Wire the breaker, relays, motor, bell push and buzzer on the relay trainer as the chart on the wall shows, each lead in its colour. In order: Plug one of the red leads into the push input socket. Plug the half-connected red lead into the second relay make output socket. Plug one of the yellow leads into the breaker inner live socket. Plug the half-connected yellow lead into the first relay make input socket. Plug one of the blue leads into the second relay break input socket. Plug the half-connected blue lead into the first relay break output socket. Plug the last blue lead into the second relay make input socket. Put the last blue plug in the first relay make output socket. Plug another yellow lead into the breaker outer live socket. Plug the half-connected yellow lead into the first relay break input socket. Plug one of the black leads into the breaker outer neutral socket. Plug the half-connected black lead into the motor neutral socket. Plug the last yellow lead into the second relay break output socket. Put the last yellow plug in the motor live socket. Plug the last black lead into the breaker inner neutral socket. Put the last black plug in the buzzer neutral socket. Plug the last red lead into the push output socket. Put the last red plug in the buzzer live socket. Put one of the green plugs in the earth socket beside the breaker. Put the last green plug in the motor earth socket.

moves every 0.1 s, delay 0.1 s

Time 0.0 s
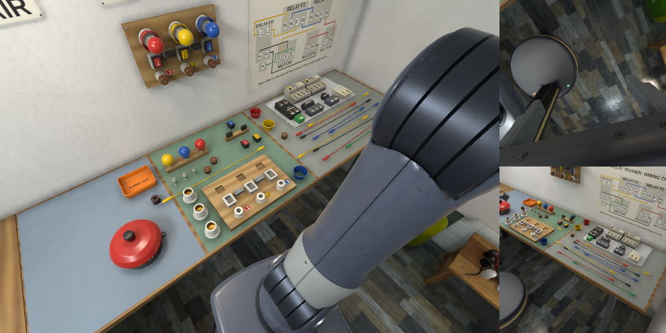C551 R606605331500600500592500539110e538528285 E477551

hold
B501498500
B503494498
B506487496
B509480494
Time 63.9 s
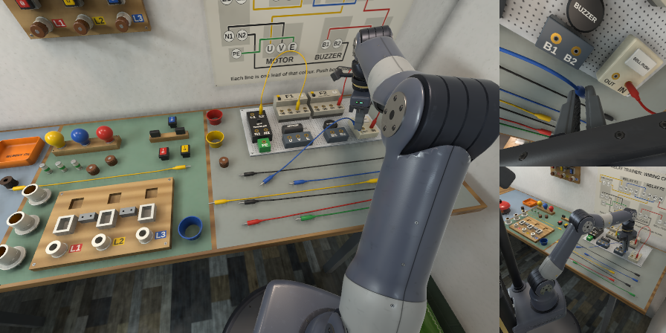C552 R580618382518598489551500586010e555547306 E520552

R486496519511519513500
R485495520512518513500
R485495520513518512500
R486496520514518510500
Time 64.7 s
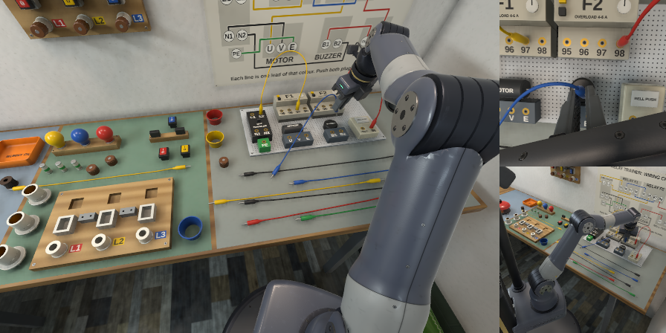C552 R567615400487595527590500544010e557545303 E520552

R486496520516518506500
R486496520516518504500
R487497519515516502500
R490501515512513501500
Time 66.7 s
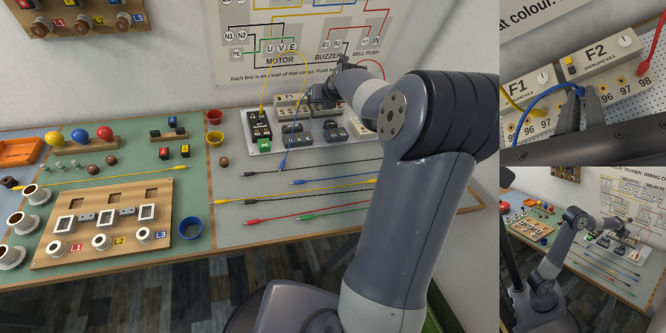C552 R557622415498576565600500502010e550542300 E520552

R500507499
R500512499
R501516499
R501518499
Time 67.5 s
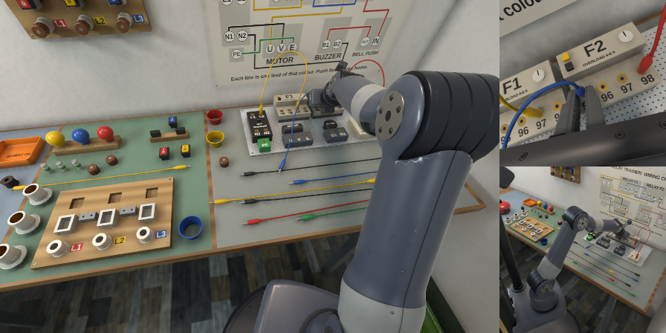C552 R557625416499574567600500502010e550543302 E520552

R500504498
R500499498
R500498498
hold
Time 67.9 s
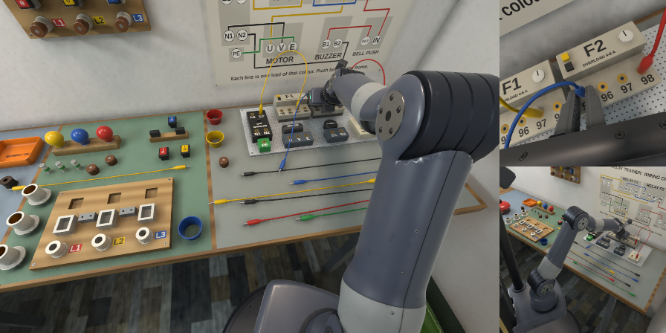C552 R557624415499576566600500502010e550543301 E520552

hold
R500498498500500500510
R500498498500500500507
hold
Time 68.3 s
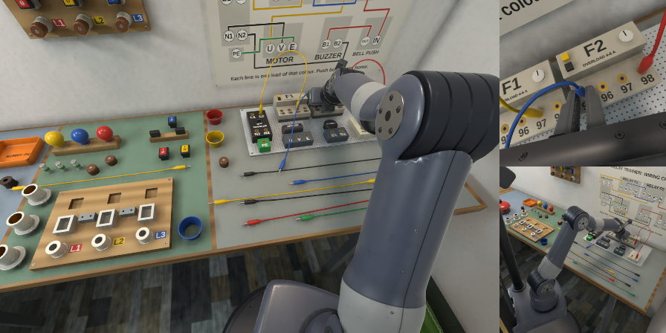C552 R557625415499576565600500502015e550543301 E520552

R501499499
hold
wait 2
R500498498
R500493495
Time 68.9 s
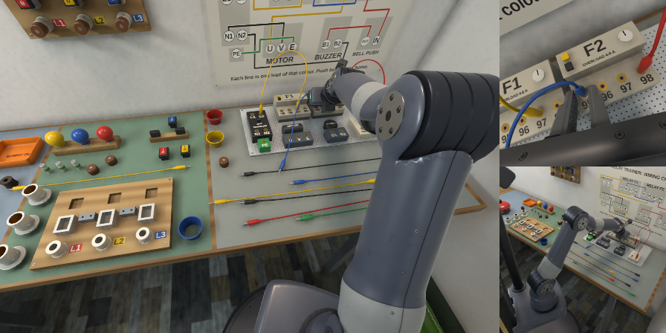C552 R557624415499576565600500502017e550543301 E520552

R500487492
R500483488499501500500
R499481483496502500500
R495484480492503500500
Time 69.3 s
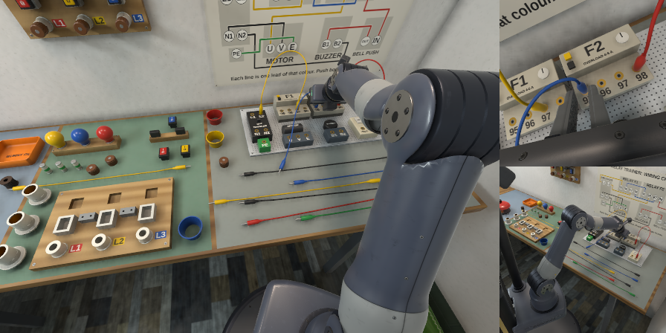C552 R557620412499576565600500502017e550540297 E520552

R491488479488505501500
R488494477484508501500
R486499475481510501500
R485502474479511502500
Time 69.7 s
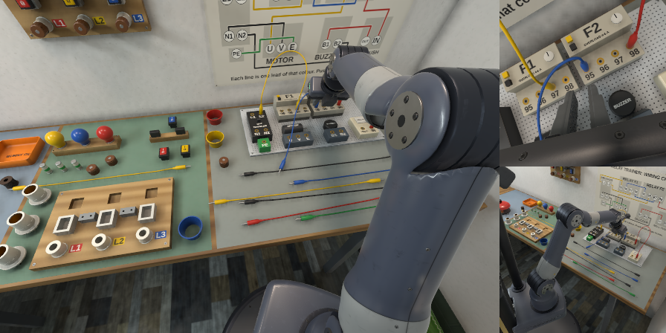C552 R553615403503586550600500494017e547538293 E520552

R484503474478511504500
R484503474478511505500
R484503475478511506500
R484503475478511507517
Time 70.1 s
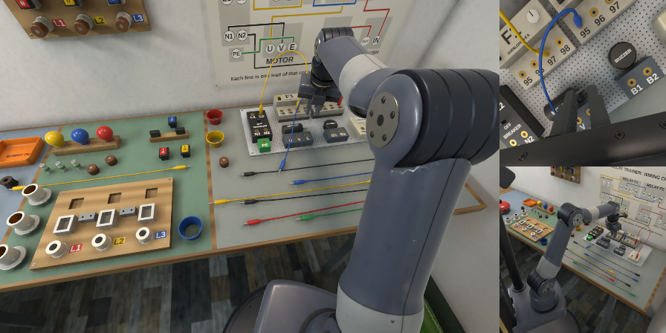C552 R547615393505597524598500479017e544540298 E520552

R484503475478511508500
R484503475479511508500
R484503475479511509500
R484502475480511510500
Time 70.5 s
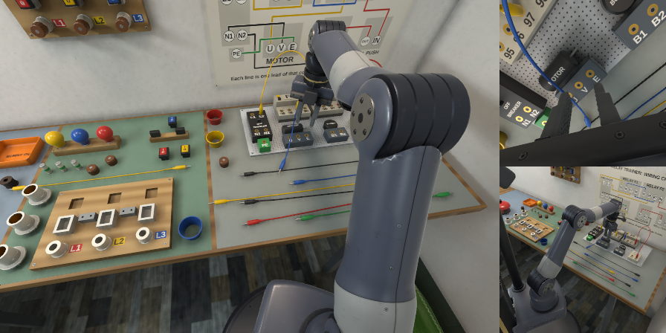C552 R539617381495599487592500460034e544546305 E520552

R484502475480511511500
R484504475481511512500
R485505476483510513500
R487506479485509512500
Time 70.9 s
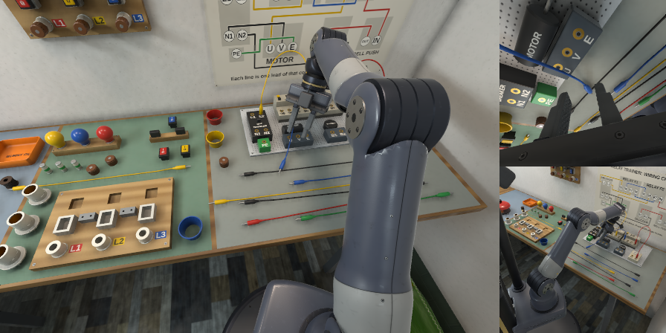C552 R532618371475589461584500445034e546550310 E520552

R490507483488508509500
R493507488491506506500
R496505493495503504500
R499503497
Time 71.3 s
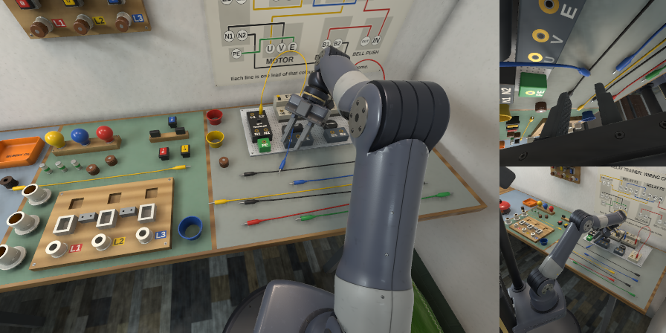C552 R527622364458576450577500436034e548552312 E520552

R500501498
hold
hold
R499501498501498500482
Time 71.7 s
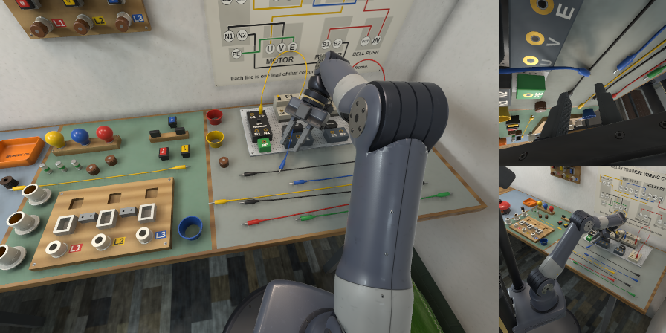C552 R527623363457574449576500435034e548553312 E520552

R498504495502495499500
R497507491504490497500
R495510489506487496500
R495513488506487496500
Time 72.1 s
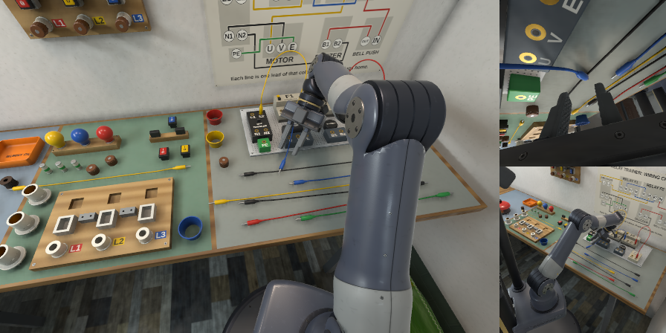C552 R525625360465578448583500444033e546552312 E520552

R495514489505488497500
R497513492504492498500
R498512494502495499500
R499510496
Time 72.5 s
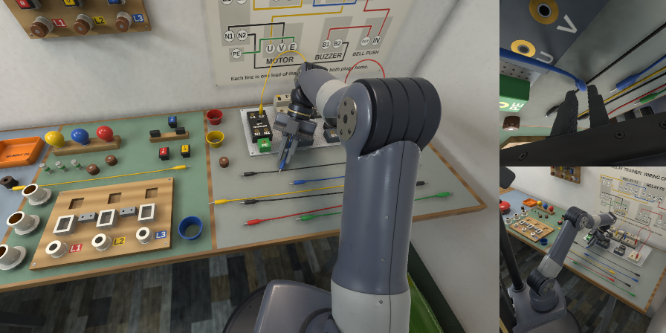C552 R524632357476582449590500457016e542550309 E520552

R499507497
R500504498
hold
hold
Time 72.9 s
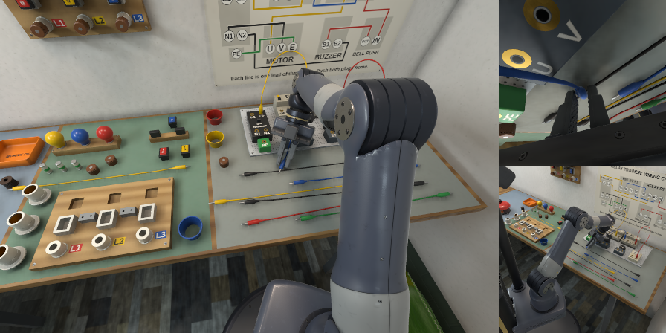C552 R523634356476582448591500458016e541550310 E520552

R501499499500500500484
hold
hold
hold
hold
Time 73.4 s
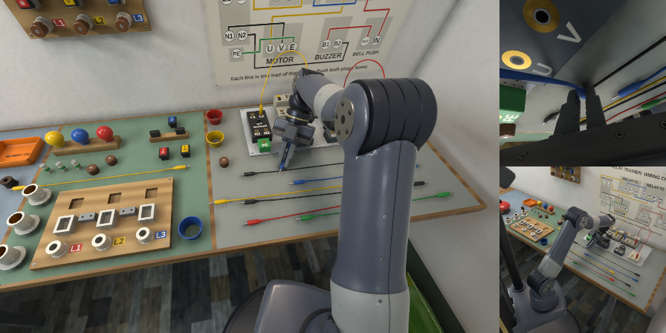C552 R523634356476582448591500458010e541550310 E520552

hold
R500495500
R500490500501500500500
R501482500503499499500
R502474501504498498500
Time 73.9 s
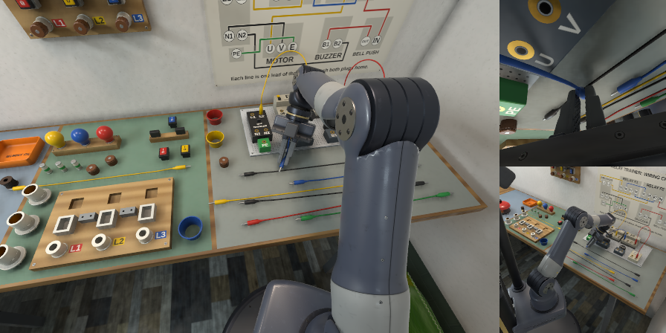C552 R523632356477583449591500458010e541549309 E520552

R502465503508496496500
R502460504513494495500
R503457508518493494500
R504456513521491493500
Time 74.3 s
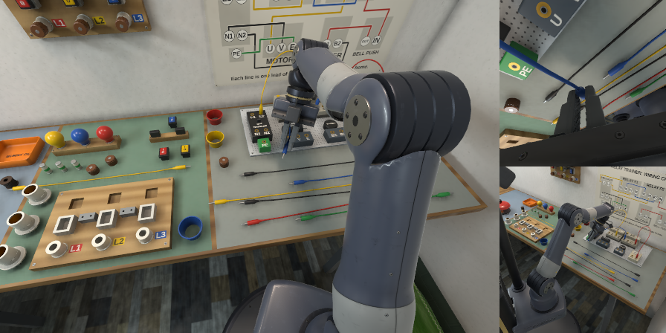C552 R524616358485591461594500465010e540543301 E520552

R504460520522490493500
R506466528522491493500
R507476536523491494500
R508485541523490496500
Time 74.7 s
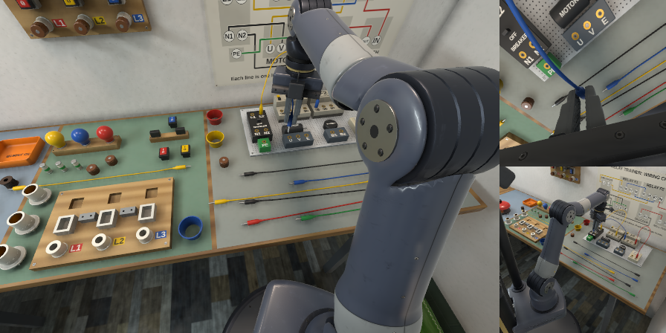C552 R526600369499600492598500478010e539536291 E520552

R509496544523490497500
R510505547524490497500
R509513546524491498500
R509518545524491499500
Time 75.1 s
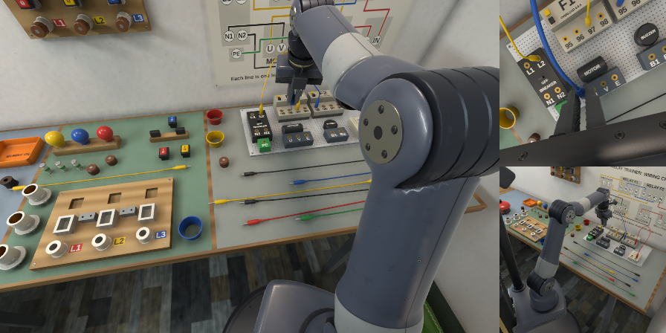C552 R529600389502596527600500494010e539536289 E520552

R509523542524491500500
R508525537522491501500
R507526530518493501500
R505524521513495501500
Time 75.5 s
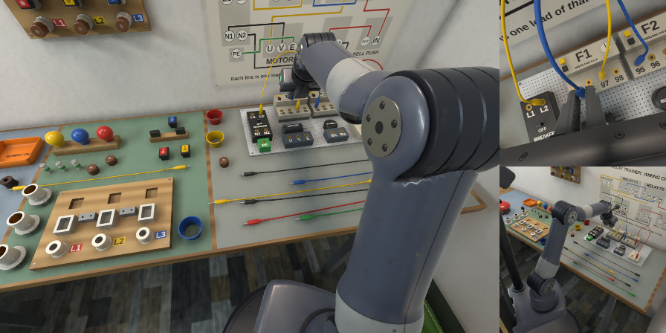C552 R532610407496582557600500507010e541537292 E520552

R503521512508497501500
R502516505
R501510501
R500507499
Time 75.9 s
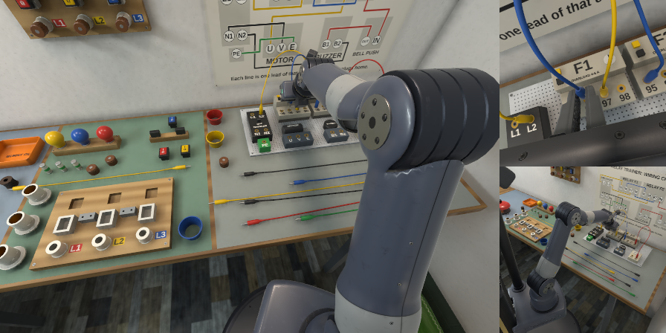C552 R533618412493576564599500511010e542539296 E520552

hold
hold
hold
R501501499501500500500
R501504498
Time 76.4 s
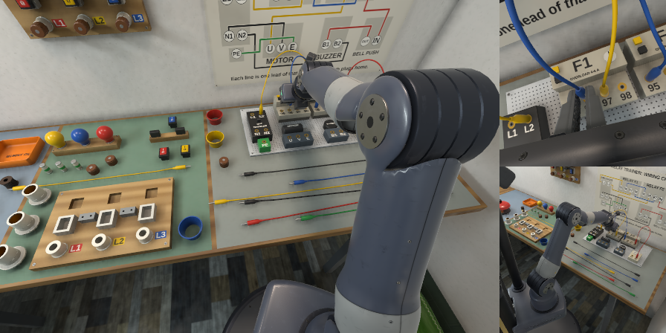C552 R533619412493577564599500511010e542540297 E520552

R500505498
R500503499
R501503499
R501503499
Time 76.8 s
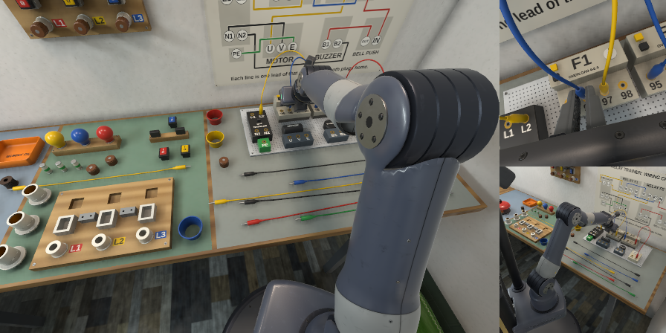C552 R533621412493576565599500511010e542540297 E520552

R500503499
hold
hold
hold
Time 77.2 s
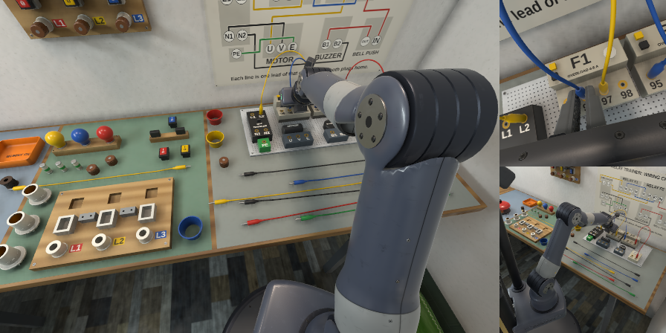C552 R533622412493576565599500511010e542540297 E520552

R500506499
R500511499
R500515499
R500518499
R500518500
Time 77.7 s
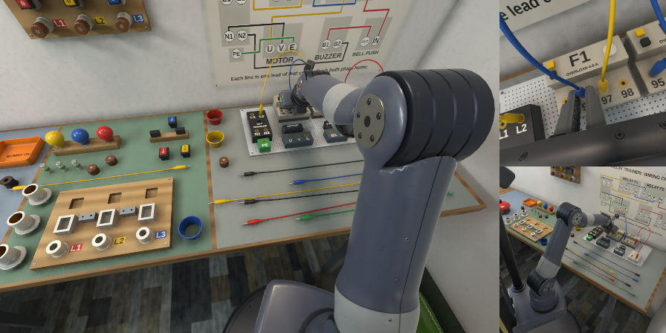C552 R533624412493575566599499511010e542541298 E520552

R500516499
R500514499
R500510499
R500505499
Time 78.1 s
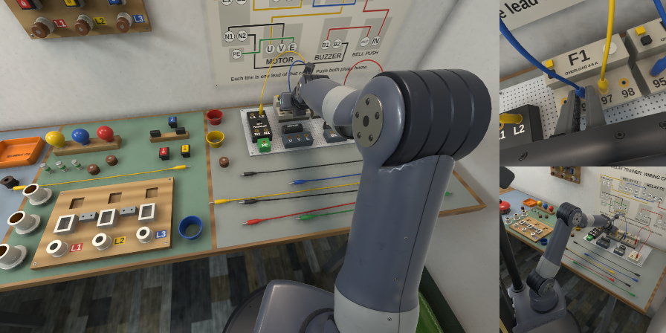C552 R533625412493574567599499511010e542541299 E520552

R500500499
R500498499
hold
hold
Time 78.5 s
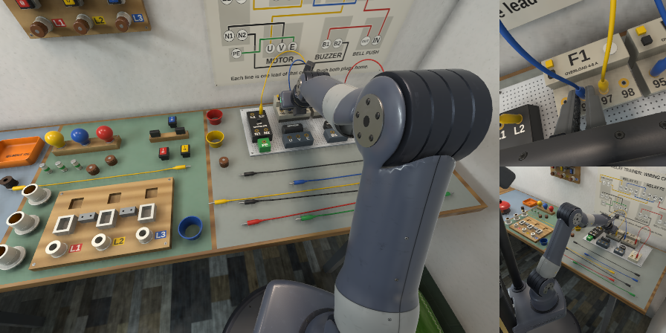C552 R533624412493575565599499511010e542541298 E520552

R500498498500500501510
R500499498500500501507
hold
R500499499500500500500
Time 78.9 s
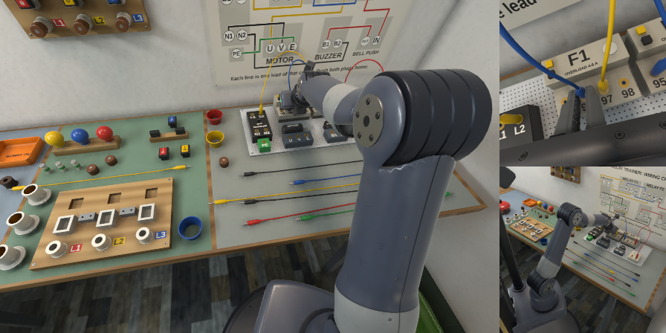C552 R533624412493576565599500511010e542541298 E520552

hold
hold
hold
hold
R501498498
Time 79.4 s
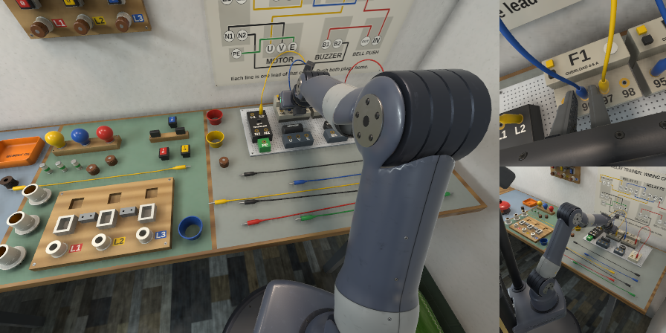C552 R533624412493576565599500511017e542541298 E520552

R501497497
R501493494
R502487491
R504481487499499500500
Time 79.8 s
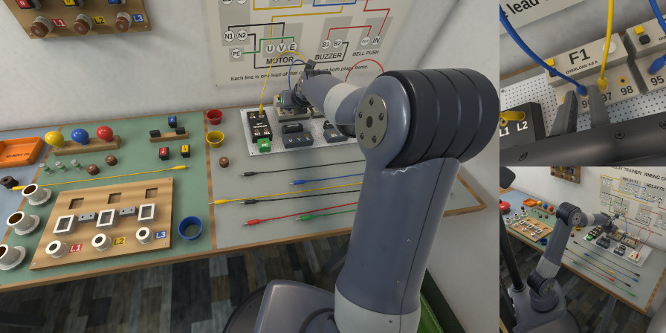C552 R533623411493576565599500511017e542540297 E520552

R507480484497496500500
R513483482493493499500
R520489480490490498500
R525495479487486497500
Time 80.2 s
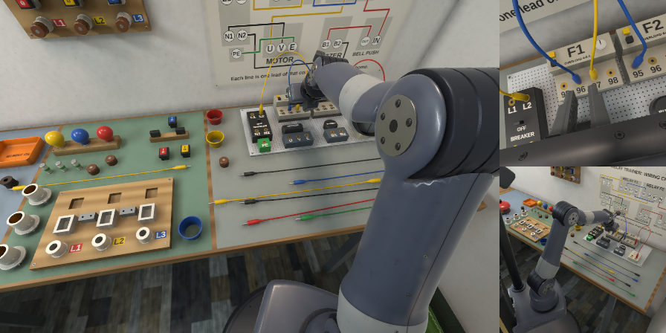C552 R536615404490579560599500516017e544536291 E520552

R529499479484483495500
R531501479483482494500
R532502478483482493500
R532502479484482491500
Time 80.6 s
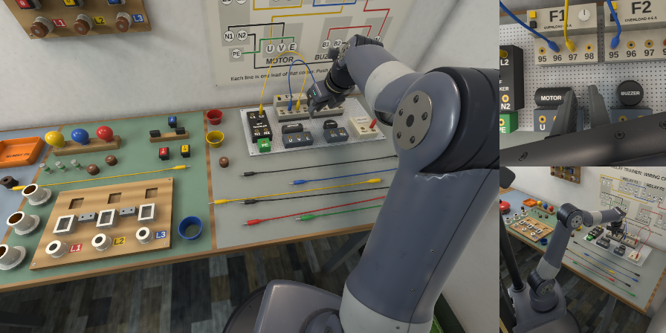C552 R548615395484591538592500540017e550537292 E520552

R533503479485481490500
R532502479486482489500
R531502479486482488500
R532502479487482487517
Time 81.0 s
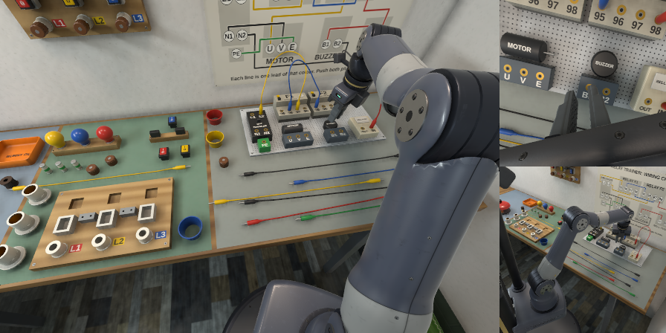C552 R564616385492599509575500566017e554541297 E520552

R532502479488482487500
R531501480489482486500
R531502480490482485500
R531502480491482484500
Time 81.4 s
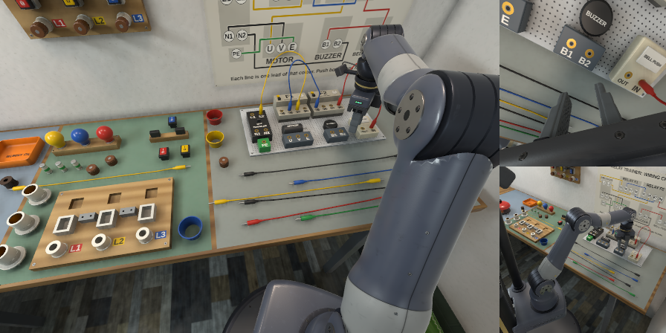C552 R578617377512599492554500584034e555543300 E520552

R531501480492482483500
R531501480494482483500
R531501480495482483500
R531501480496482482500
